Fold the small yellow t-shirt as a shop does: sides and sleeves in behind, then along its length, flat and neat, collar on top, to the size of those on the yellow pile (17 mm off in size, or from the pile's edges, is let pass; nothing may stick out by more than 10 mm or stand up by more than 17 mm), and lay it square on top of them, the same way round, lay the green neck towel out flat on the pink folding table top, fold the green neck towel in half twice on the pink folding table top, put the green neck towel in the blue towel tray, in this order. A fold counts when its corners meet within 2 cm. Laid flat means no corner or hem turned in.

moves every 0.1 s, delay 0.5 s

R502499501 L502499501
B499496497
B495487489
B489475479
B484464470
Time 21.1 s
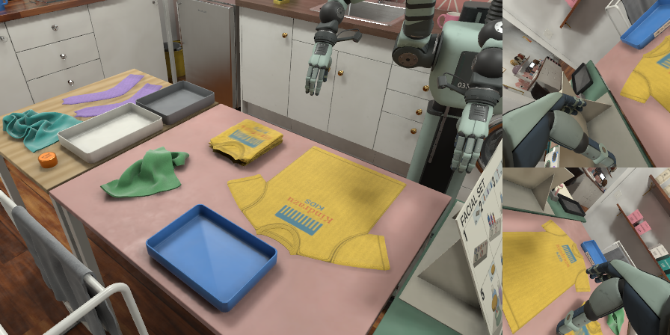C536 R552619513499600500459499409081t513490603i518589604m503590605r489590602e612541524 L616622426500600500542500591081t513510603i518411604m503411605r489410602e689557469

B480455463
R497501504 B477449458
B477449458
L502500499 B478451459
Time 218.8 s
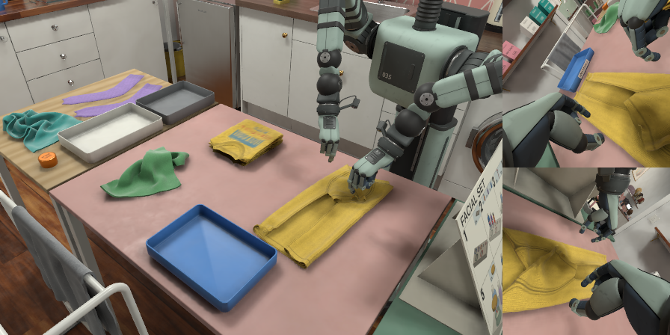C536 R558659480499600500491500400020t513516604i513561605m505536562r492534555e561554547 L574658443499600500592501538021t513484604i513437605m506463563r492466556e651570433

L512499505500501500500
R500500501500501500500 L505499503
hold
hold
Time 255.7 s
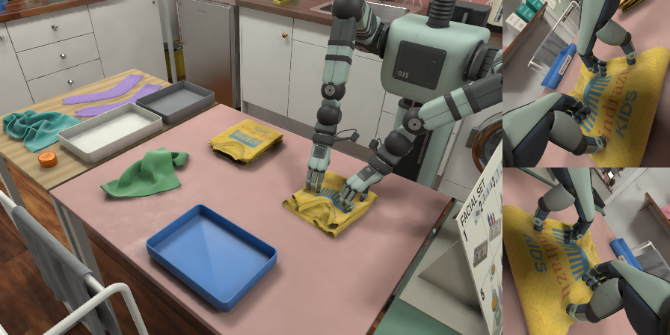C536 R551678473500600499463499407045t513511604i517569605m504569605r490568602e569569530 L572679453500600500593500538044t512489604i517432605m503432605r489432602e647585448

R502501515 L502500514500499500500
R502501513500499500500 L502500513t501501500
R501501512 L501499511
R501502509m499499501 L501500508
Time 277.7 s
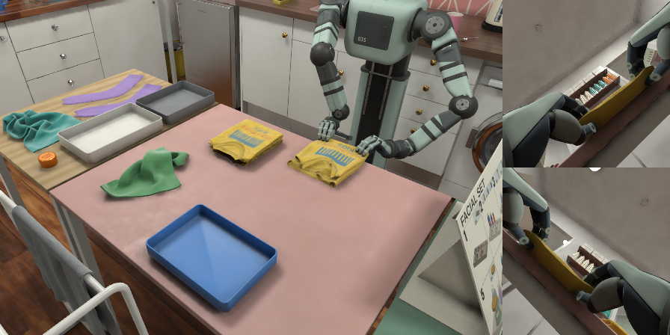C536 R568682535468528409490404474004t513534602i517551605m503551605r489549603e569629603 L592682515417528451524596514004t514465602i517449605m503448604r489451603e686656551

Rm501495498r501497499
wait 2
Re500495498
Re500491497
Re501492497
Re502492496
Lr500502499
Re502494498 L500498501
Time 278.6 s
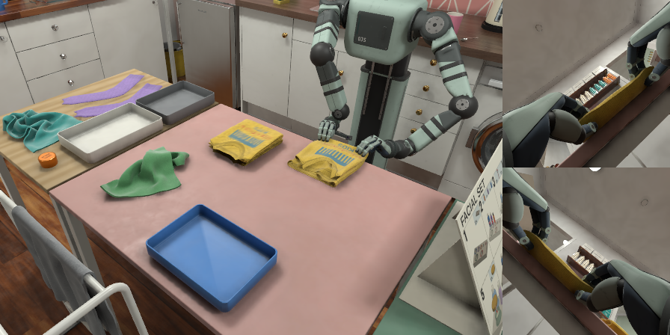C536 R568682535468528409490404474004t514534603i518551605m504551605r489548603e568628602 L592682515417528451524596514004t514465603i517449605m504449605r490452603e686656551

R500495501 L499494500
R500488501 L499488501
R499484500501500499500 L500484501501500499500
R499482500 L499483500
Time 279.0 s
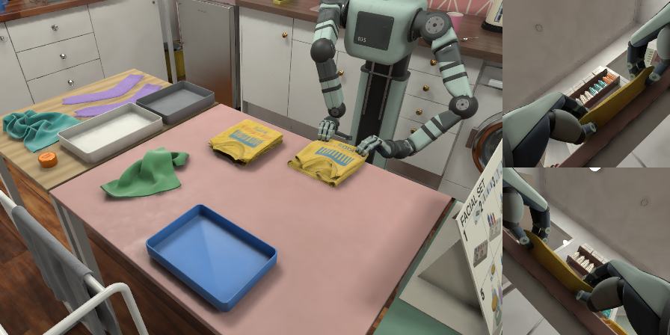C536 R568682535468528409491404474004t514534603i518551605m504551605r489548603e569624601 L592682515417528451524596514004t514465603i517449605m504449605r490452603e686656551

R499482500501500499500 L499482500501500499500
R498482499501500499500 L499481500501500499500
R497481498501500499500 L498481499502500498500
R496480498502500498500 L496480497502500498500
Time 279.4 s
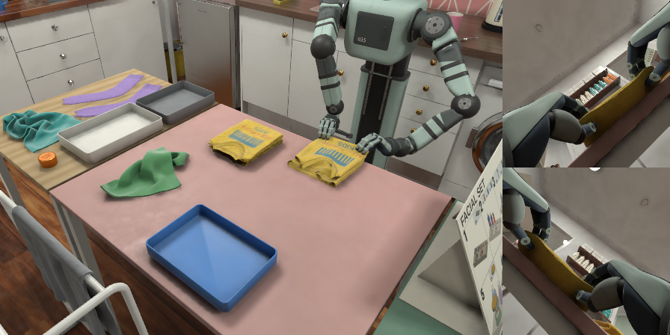C536 R568678535468529410490404473004t514534603i518551606m504551605r490548602e567619600 L592678515417529452525596515004t514465603i517449605m504449605r490452603e688653549

R495480497503500497500 L495479496502500498500
R494479495503500497500 L493479496503500498500
R492478494503500498500 L492479495503500497500m500506498
R491479494503500497500 L492478495503501497500
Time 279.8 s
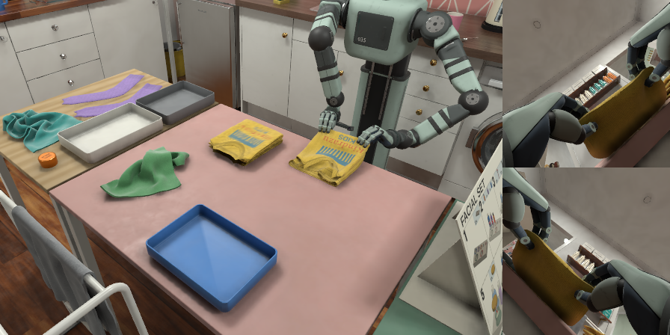C536 R567671534468531410489405471004t514534603i518551606m504551605r490548602e565613600 L591671515418531452526595517004t514465603i517449605m504449605r490452602e691649547

R491478494503500497500 L492477494503501497500e504488495
R492477494503500497500m500495498 L492477494503500497500r500502500
R491475495503500497500 L491476495503500497500
R490475495503500497500 L490474495503500497500
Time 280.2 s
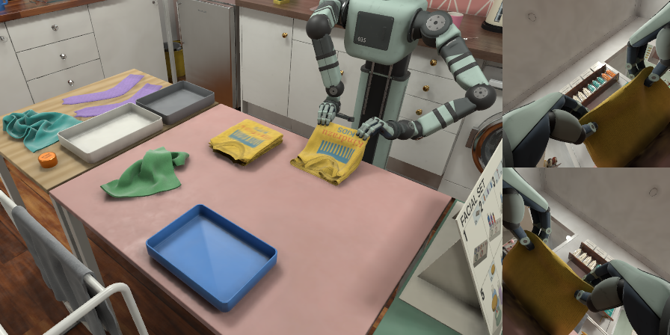C536 R565663532470536412485407467004t514534603i518551606m504551605r490548602e562603601 L589663512419536453529593521004t514465603i517449605m504449605r490453602e693643543

R489475494504500497500r500497500 L489474495504500497500
R488474494504500497500 L489473495504500497500
R487474495504500497500m500495498 L488474494504500497500
R487475496504500497500t501518492 L487475495504500496500
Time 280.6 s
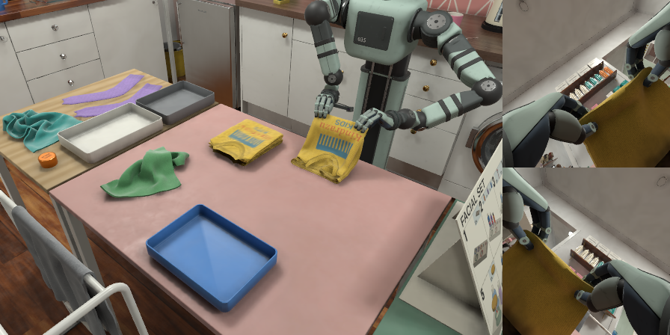C536 R561653529472542414481409462004t514534603i518551606m504550605r490548602e560592603 L585653509421542455534591525004t514465603i517449605m503449605r490453603e695637540

R486477495503500497500 L486477495503500497500
R485479495503501497500i499485495 L486479495503500497500
R484482495503501497500m500495498 L484482495503500497500
R482484496502500498500e503488507 L483484496502500498500e485496495
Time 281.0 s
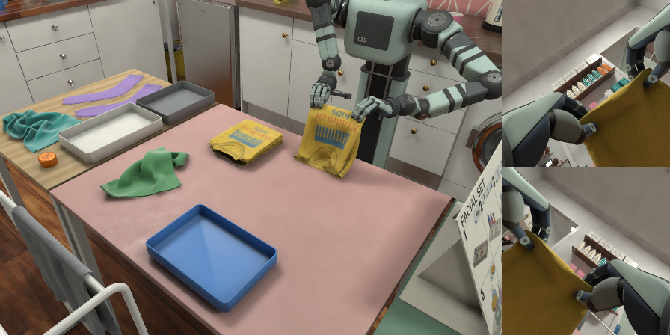C536 R556643526474548416477413457004t514534603i518551605m504550604r489547603e560580606 L580642506423548458537587531004t514465603i517449605m503449605r489453603e694630537

R480486497502500498500i500485494e498491507 L480485498502500498500e482498495
R477486499502500498500m500494498e493492508 L478486499502500498500
R475487501502500498500e491494508 L476487500502500498500
R473488502502500498500t502519491e493495507 L474487501
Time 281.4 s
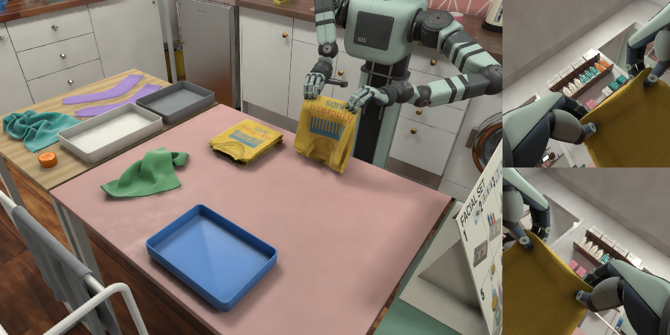C536 R549633523476554420472417452004t513533603i517550606m503550604r489546603e564567611 L573632503426554461542583536004t514466603i517449605m503449605r489453603e690623534

R472488502t502520491r500497499 L472488502502500499500
R471489502501500499500 L472489503502500498500
R471491503502500498500 L471490503
R471492504 L471491504501500499500
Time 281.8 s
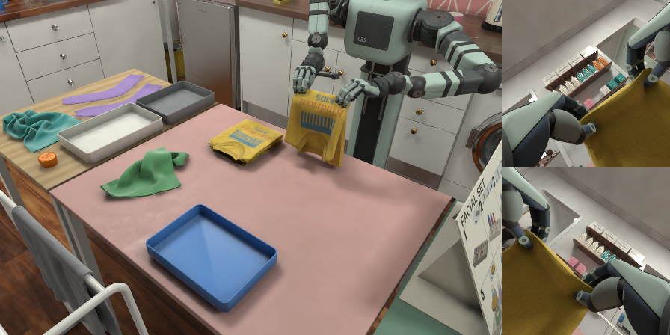C536 R539627521477558421470419449004t514533603i518550606m503549605r489546603e562563615 L563627501427558463544581539004t514466603i517449605m503449605r489453603e681622531

R471493504501500499500 L472494505501500499500
R472495504501500499500 L473495504501500499500e470500503
R473497504501500499500 L474497504501500499500e470500504
R475499504 L475498504e472499505
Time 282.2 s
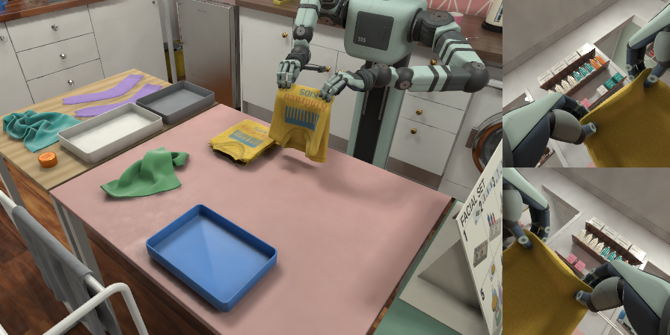C536 R527623522479560423468421447004t514533604i518550606m503549605r489546603e560562617 L551623502428560465546579541004t514466603i517449605m503449605r489453603e669619530

R476499504 L475498503501500499500e472498506
R476499504501500499500 L476498503e473499507
R476499504 L477499504
R477499504 L478499504
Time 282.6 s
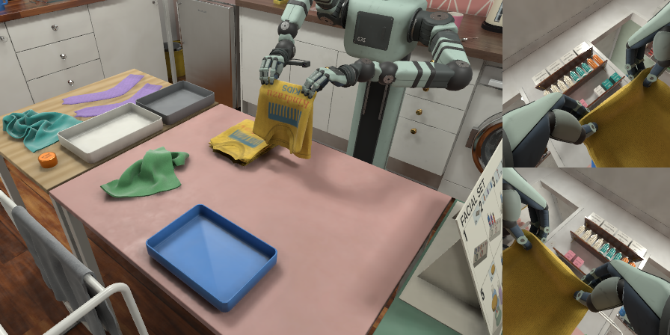C536 R516621523480562424467422446004t514533604i518550606m503549605r489546603e557563618 L540621503429562466547578542004t514466603i517449605m503449605r489453603e659619530

R477499504 L478498504501500500500
R478499504500500499500 L478498504
R478499505 L479499504500500499500
R480500505501500500500 L480499505500500499500
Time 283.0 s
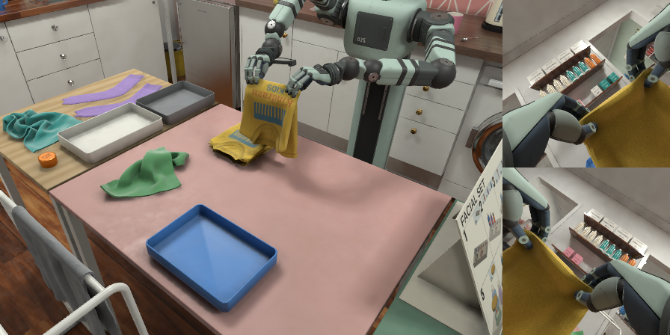C536 R503621524481563425467424445004t514533604i518550606m503549605r489546603e551567619 L527621504430563467548576543004t514466603i517449605m503449605r489453603e645618534

R481499504 L481499505
R482499504 L482500504
R482499505 L483499504
R483499504500501500500 L484498504
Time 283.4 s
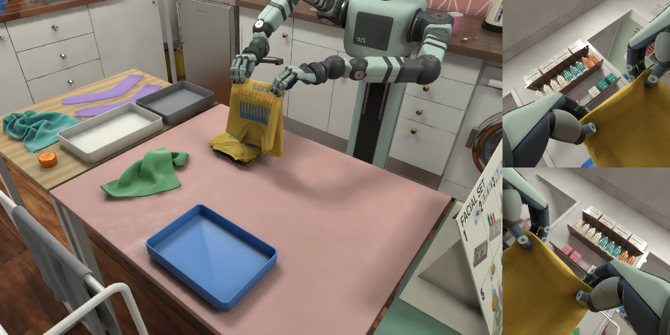C536 R493621525481563425466424444004t514533604i518550606m503549605r489546603e545571620 L517621505430564467549576544004t514466603i517449605m503449605r489453603e635616538

R484498504 L485499504
R485498504500500500500 L486499504501500500500
R487499504 L486499504
R488499504 L488499504
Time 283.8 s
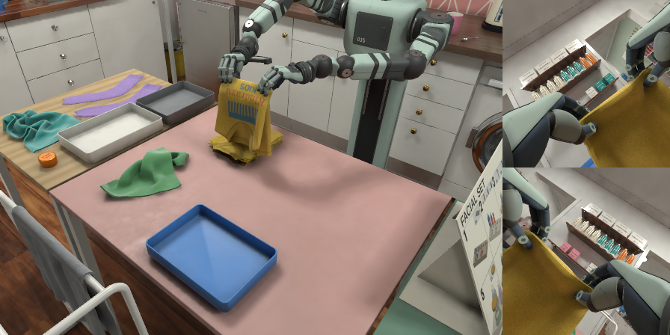C536 R485621526481564425466425444004t514533604i518550606m503549605r489546603e541575621 L509621506431564467549575544004t514466603i517449605m503449605r489453603e628614542

R493499503 L494499503
hold
R503498500
hold
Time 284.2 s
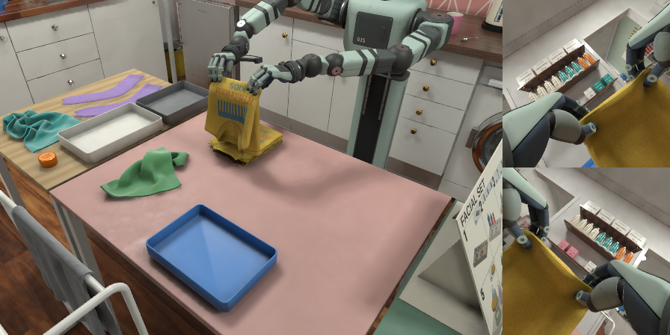C536 R477621528481564426466425444004t514533604i518550606m503549605r489546603e537579622 L502621508430564468549575544004t514466603i517449605m503449605r489453603e619612549

hold
hold
R502499501 L503499502
R504499501 L505499502
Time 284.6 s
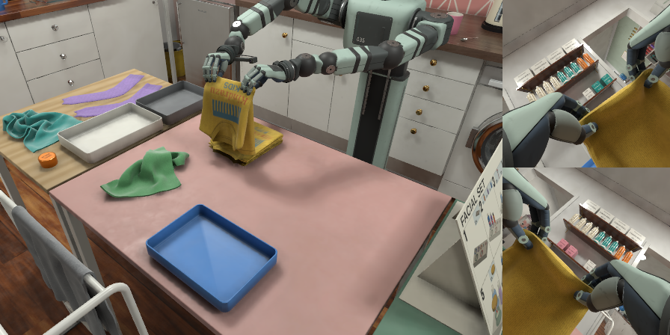C536 R474621528481564426466425444004t514533604i518550606m503549605r489546603e535582623 L498621508430564468549575544004t514466603i517449605m503449605r489453603e614611554

hold
hold
hold
hold
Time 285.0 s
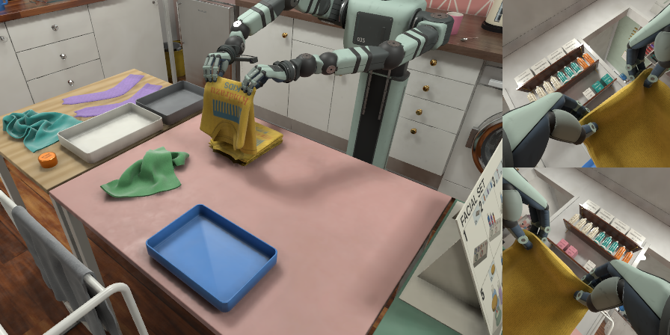C536 R474621528481564426466425444004t514533604i518550606m503549605r489546603e535582623 L498621508431564468549575544004t514466603i517449605m503449605r489453603e614611554

hold
hold
hold
hold
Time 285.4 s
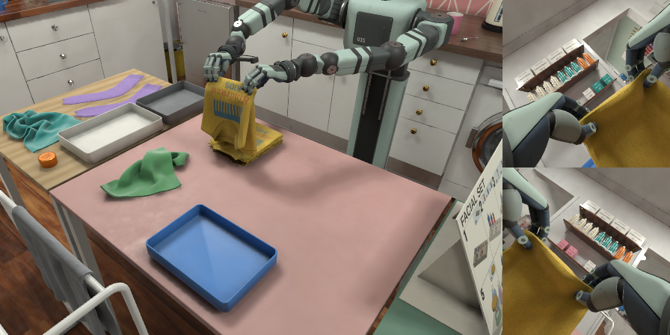C536 R475621528481564426466425444004t514533604i518550606m503549605r489546603e535582623 L499621508431564468549575544004t514466603i517449605m503449605r489453603e615611553

hold
hold
hold
hold
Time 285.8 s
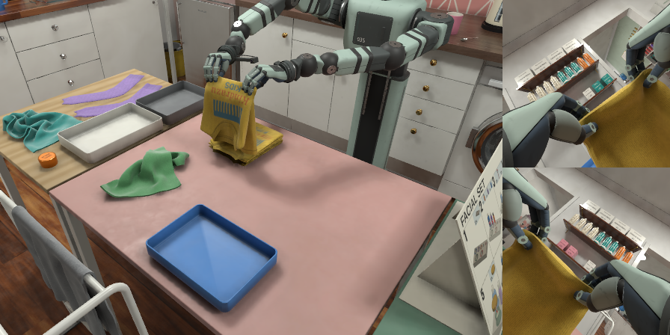C536 R475621528481564426466425444004t514533604i518550606m503549605r489546603e535582623 L499621508431564468549575544004t514466603i517449605m503449605r489453603e615611553

hold
B503500500
B512500500
B523500500
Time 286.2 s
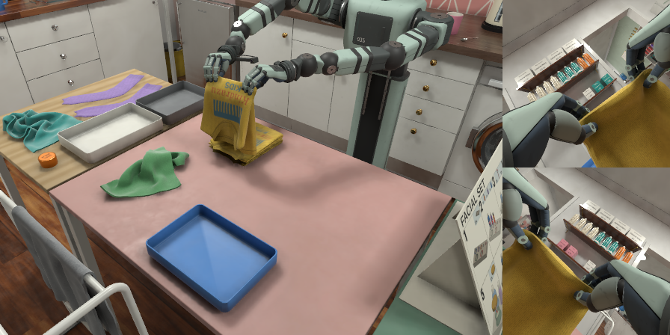C536 R475621528481564426466425444004t514533604i518550606m503549605r489546603e535582623 L499621508431564468549575544004t514466603i517449605m503449605r489453603e615611553

B531500501
L500503497 B532500501
B526500500
L505495504 B515500500
hold
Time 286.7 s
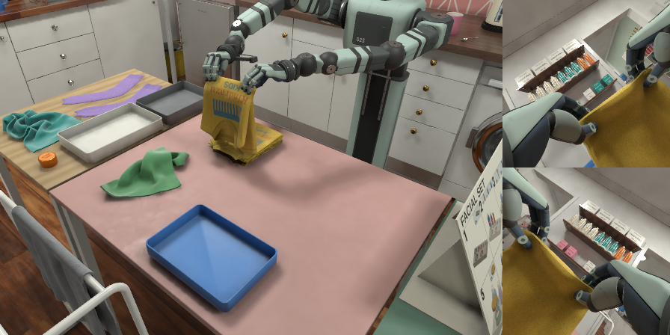C536 R474620527481564425466424444004t514533604i518550606m503549605r489546603e534582622 L498620507430564468549575544004t514466603i517449605m503449605r489453603e613611551

hold
hold
hold
hold
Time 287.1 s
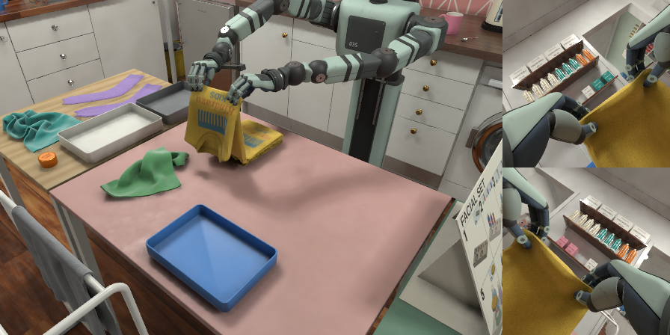C536 R464622515482565426466425443004t514533604i518550606m503549605r489546603e526582611 L488622495431565468549575545004t514466603i517449605m503449605r489453603e605611541

hold
hold
hold
hold
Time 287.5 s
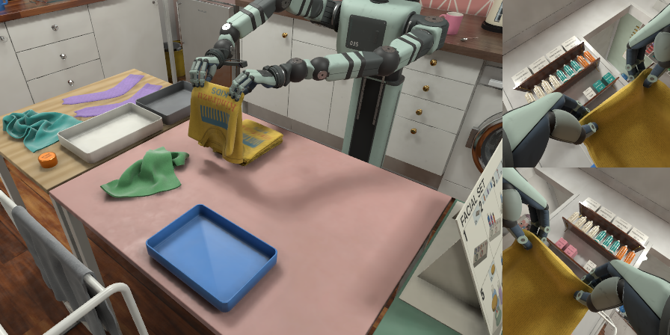C536 R466620516481564425466425444004t514533604i518550606m503549605r489546603e525582611 L490620496430564468549575544004t514466603i517449605m503449605r489453603e605611541

hold
hold
hold
hold
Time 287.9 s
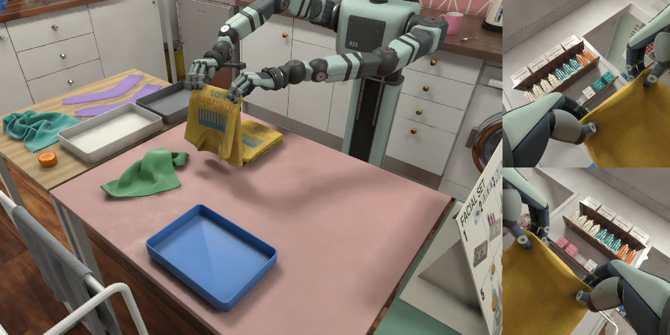C536 R465621516481564426466425444004t514533604i518550606m503549605r489546603e525582611 L489621496431564468549575544004t514466603i517449605m503449605r489453603e605611540

hold
hold
hold
hold
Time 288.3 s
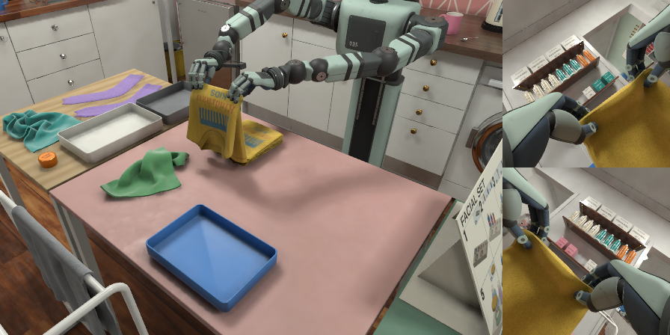C536 R465621516481564426466425444004t514533604i518550606m503549605r489546603e525582611 L489621496431564468549575544004t514466603i517449605m503449605r489453603e605611541

hold
hold
hold
hold
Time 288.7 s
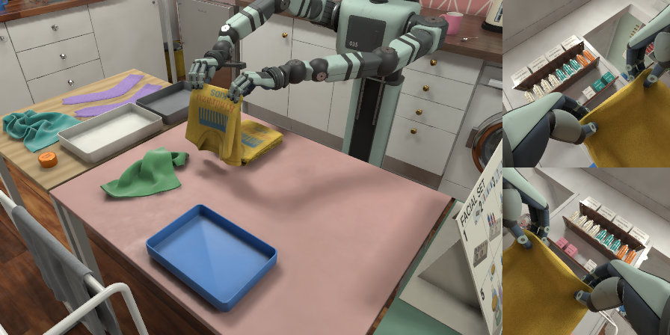C536 R465621516481564426466425444004t514533604i518550606m503549605r489546603e525582611 L489621496431564468549575544004t514466603i517449605m503449605r489453603e605611540

hold
hold
hold
hold
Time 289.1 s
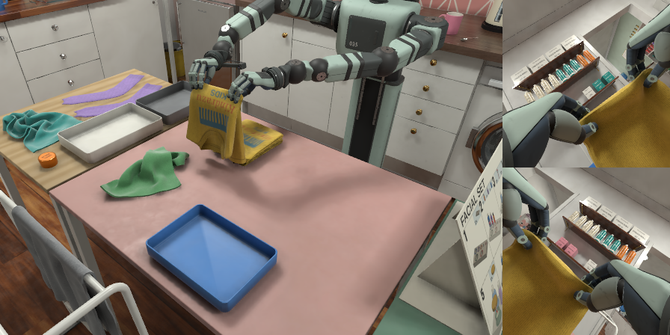C536 R465621516481564426466425444004t514533604i518550606m503549605r489546603e525582611 L489621496431564468549575544004t514466603i517449605m503449605r489453603e605611540

hold
hold
hold
hold
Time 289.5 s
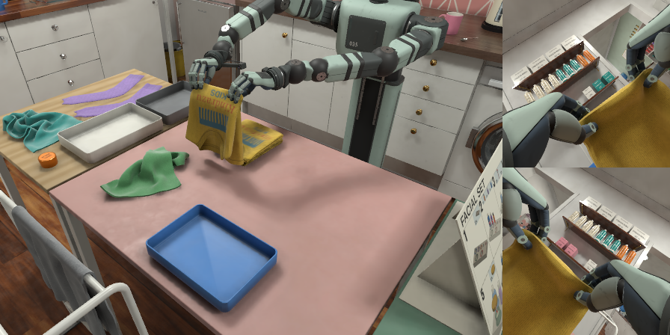C536 R465621516481564426466425444004t514533604i518550606m503549605r489546603e525582611 L489621496431564468549575544004t514466603i517449605m503449605r489453603e605611540

hold
hold
hold
hold
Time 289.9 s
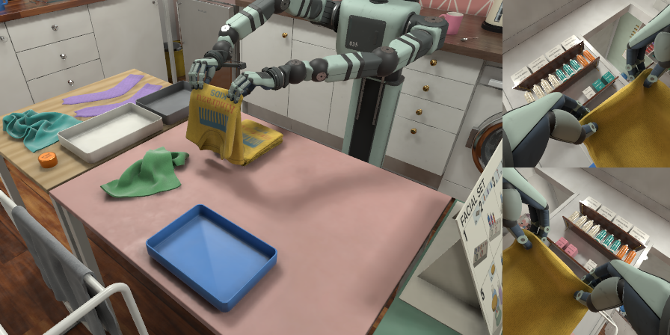C536 R465621516481564426466425444004t514533604i518550606m503549605r489546603e525582611 L489621496431564468549575544004t514466603i517449605m503449605r489453603e605611540

hold
hold
hold
R501503502 L501504502
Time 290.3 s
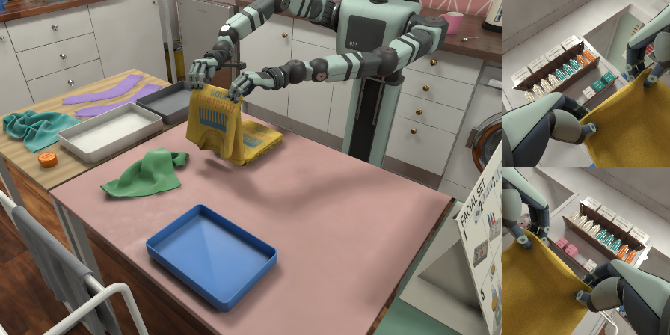C536 R465621516481564426466425444004t514533604i518550606m503549605r489546603e525582611 L489621496431564468549575544004t514466603i517449605m503449605r489453603e605611540

R499508504 L500508504
R499510504 L500509504
R500509504 L500509504
R503507504500500500500 L503508505
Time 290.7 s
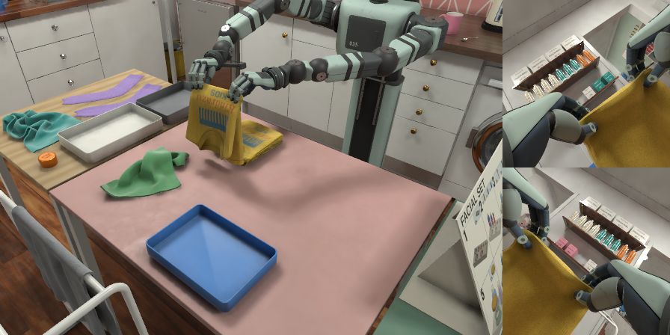C536 R465621516481564426466425444004t514533604i518550606m503549605r489546603e525582611 L489621496431564468549575544004t514466603i517449605m503449605r489453603e605611540

R506506506 L507506506
R509504509 L510504509
R512503512 L512504512
R513504514 L513504514
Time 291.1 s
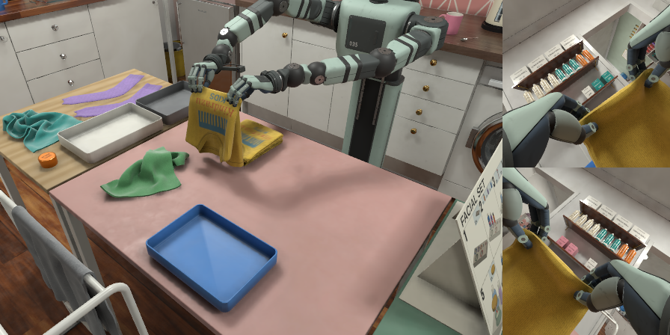C536 R464625517481564426466425444004t514533604i518550606m503549605r489546603e524584611 L488624497431564468549575544004t514466603i517449605m503449605r489453603e604613542

R513505515 L514505515
R513506514 L514506515
R512507513 L513506513e510511494
R512507512 L512507512
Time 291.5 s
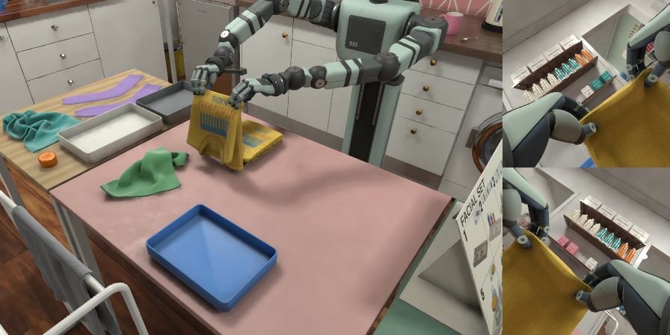C536 R467628521481564426466425444004t514533604i518550606m503549605r489546603e525581611 L491628500431564468549575544004t514466603i517449605m503449605r489453603e608616538

R512507512 L512508512
R512508513499500501500 L512508513499500501500
R513509513 L512508513
R513509513 L512509513
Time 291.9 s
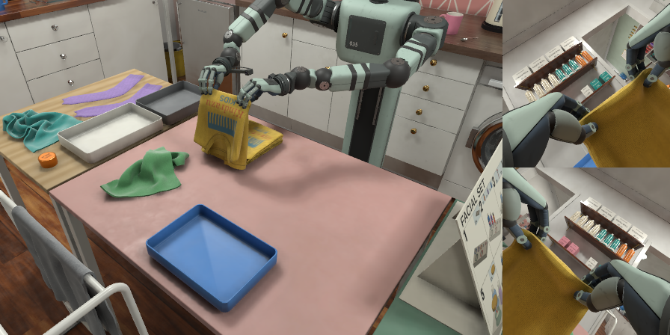C536 R472631527481564426466425444004t514533604i518550606m503549605r489546603e526577612 L496631507431564468549575544004t514466603i517449605m503449605r489453603e614619533

R512509513 L513510513499500501500
R512510513 L513510513
R512511513499500501500 L512511513
R512511513 L511511513
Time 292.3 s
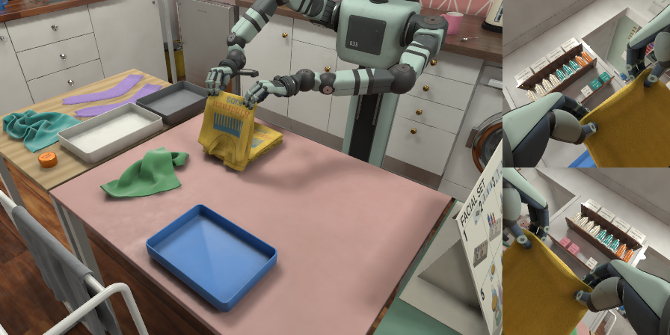C536 R476634531481563425466424444004t514533604i518550606m503549605r489546603e527576612 L500634511430564467548576544004t514466603i517449605m503449605r489453603e618622531

R512512513 L512512512e505510500
R511512512 L511511511499500501500
R511512511499500501500 L511512512
R511513511 L511512512499500501500
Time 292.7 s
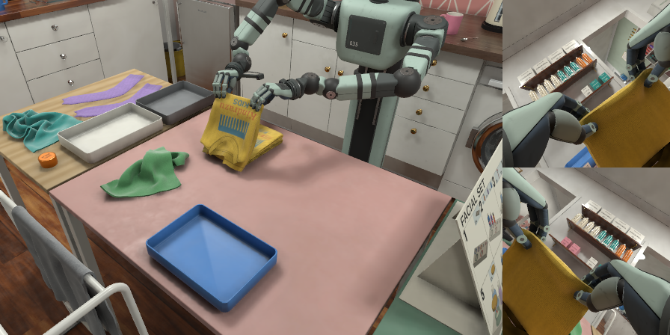C536 R481639537480563425467423445004t514533604i518550606m503549605r489546603e527576611 L506640518430563467548577543004t514466603i517449605m503449605r489453603e622624529

R511514512499499501500 L510514511499500501500
R510513511 L510514511499500501500
R509513510499500501500e492519501 L510513510499500501500
R510514510498500501500e487519507 L509514510499500501500
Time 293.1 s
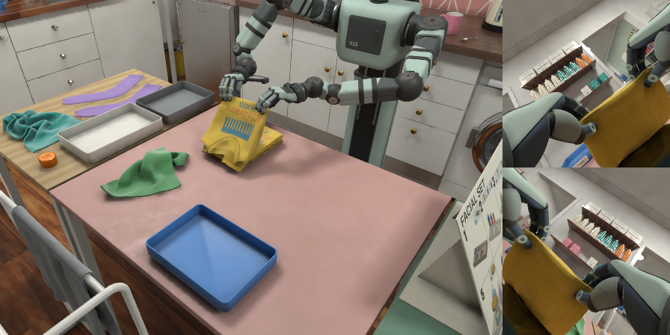C536 R485644542480562424467423445004t514533604i518550606m503549605r489546603e527579610 L509644522429562466547577543004t514466603i517449605m503449605r489453603e624627529

R510515510e480519517 L509514510499500501500
R509514510499500501500e476517525 L508513509498500501500
R509513509499500501500e476518528 L508513509
R509512508499499501500e480520526 L508513508499500501500
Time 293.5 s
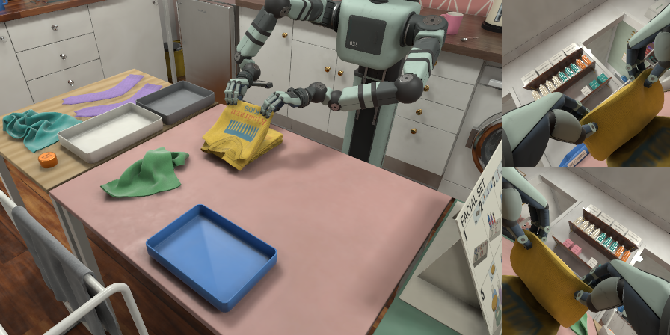C536 R489651547479561423468422447004t514533604i518550606m503549605r489546603e525587609 L514651527428560465546579541004t514466603i517449605m503449605r489453603e625630529

R508512508499499501500e483521525 L508514507
R507512507e487522522 L507513507499500501500
R507512506499500501500e490521518 L506512507499500501500
R507512506499500501500e493521514 L506512506499500501500
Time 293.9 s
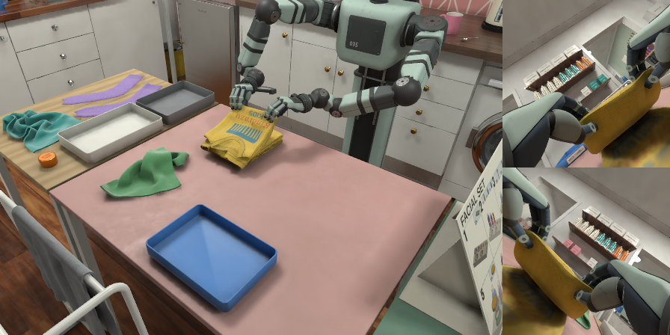C536 R492657550478559423469420448004t514533604i518550606m503549605r489546603e518593615 L517657531428559464545580540004t514466603i517449605m503449605r489453603e624632531

R506511505498499501500e494522515 L506511505499500501500
R506510504498499501500e496521512 L506511504499500501500
R505510505499500501500e497520512 L505510504498500502500
R505509504499500501500e498517511 L505509504
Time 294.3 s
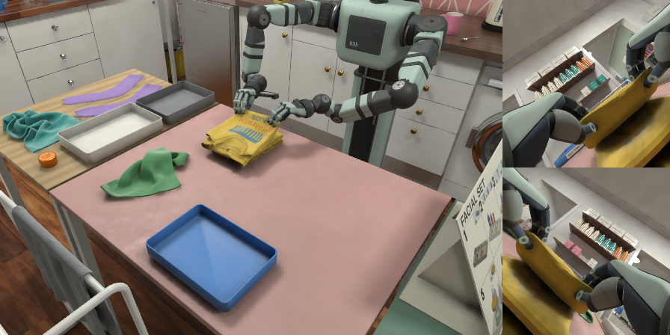C536 R495663553478558422470419449004t514533604i518550606m503549605r489546603e510601626 L519663534427558463544581539004t514466603i517449605m503449605r489453603e624636533

R504509503499500501500e499516509 L504509504499500501500
R503506502r501494498 L503505501
hold
Lm500506498
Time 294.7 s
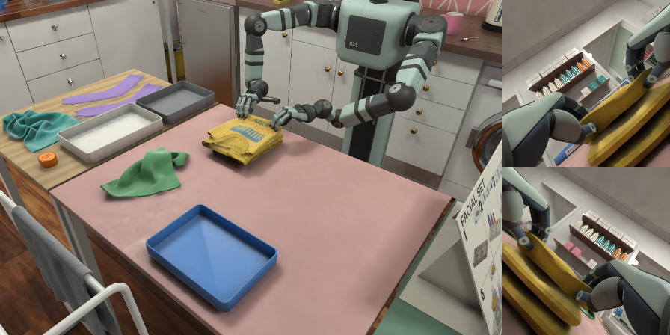C536 R497669556477555420472418451004t514533604i518550606m503549605r489546603e507612634 L521668536426555462543583537004t514466603i517449605m503449605r489453603e623640536

Rr501495498
hold
Lt502482492
hold
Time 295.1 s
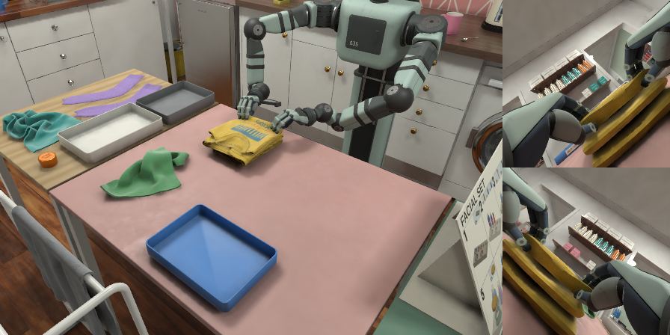C536 R498670556476554419473416453004t514534603i518550606m503550605r489546603e507616637 L522671537425554462542584536004t514466603i517449605m503449605r489452603e623642537

hold
R502503501 Li500513495
Rt501517493i499486495
R501502500500500500500t500514495i499488496m501496498r501496498
Rt500512495i499489496e500503502 L500499500
R501501500t500509497i499491497m501497499r501498498e499504505 L500498499t501487495i500511497m501505498r500502499
R501500500t499502499i499495498m500498500r500501499e498501507 Lt499497499i500505499m500502499r500499499
R501500499t499494500i499502499m500503500r500507499e499501504 L501498499t499507501i500499500m500498500r500495499
R501500499t498496500i499500499m499500500r500504499e499501505 L501497499499500501500t498506501i500499500m500499500r500496499
R501499499500500501500t498492501i500503500m500504500r500507500e499503506 L500497499t498509501i500496500m500496500r500494500
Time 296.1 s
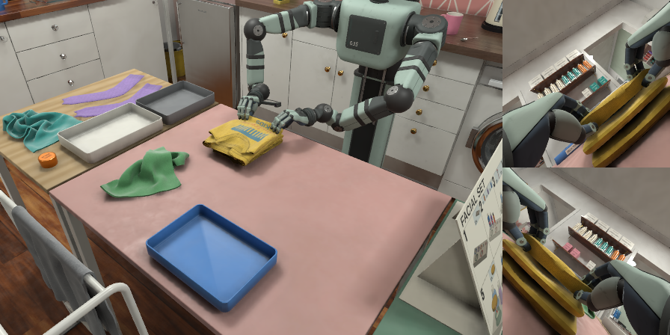C536 R498670556476553419473416453004t514533604i519550606m503550605r489546603e507616637 L522671537425554462542584536004t514466603i517449605m503449605r489452603e623642537

Rm500502500r500503500e500503503 L500498500t499505500i500498500m500499500r500498500
R501499499t498488501i500505500m500506500r500505500 Lt499509500i500496500m500496500r500496500
R501499499t498491501i500501500m500501500r500501500e499502505 L501498499t499506500i500499500m500499500r500499500
R501499499t498487501i500503500m500503500r500503500e499504506 L501498499t499509500i500496500m500496500r500496500
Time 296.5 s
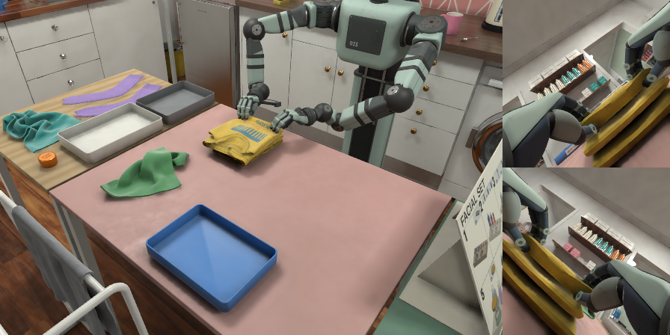C536 R498670556476553419473416453008t514531603i518552605m503551605r489551602e506617640 L522670536425553461542584535010t513471604i518449605m503448605r489449602e623642537

R501500500t498485501i500504500m500504500r500505500e499502506 L501498499t499511500i500495500m500495500r500495500
R501500500t498485500 Lt499511500
R501501501t498485500i500503500 Lt499510501
Rt498486500 Lt499509501
